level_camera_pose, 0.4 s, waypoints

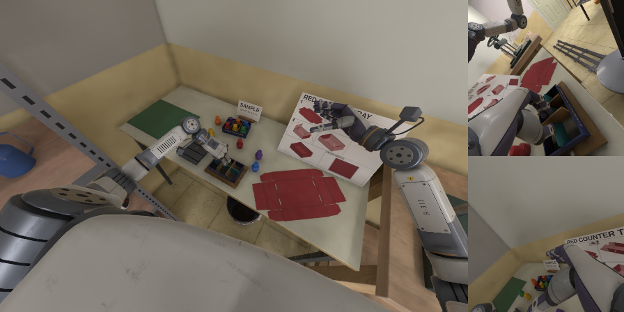R 259 327 388, -89 29 36, 36 -8 93, 96, tips 15 -12 123, 21 106 124, 4 106 125, -13 107 122, -28 104 102. L -57 611 407, 20 97 11, -84 11 53, 17, tips 15 -30 124, 24 -63 126, 7 -62 125, -10 -40 59, -22 -40 53. Base. Camera 673, 0 81 58, 100 0 0
R565582347411529536536492593096t500500500i500500500m500500500r500500500l500500500 L486653352520597511416511553017t500500500i500500500m500500500r500500500l500500500 B500500500

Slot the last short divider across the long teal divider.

L488649353506599509402504522016t500499500r500500504l501501506
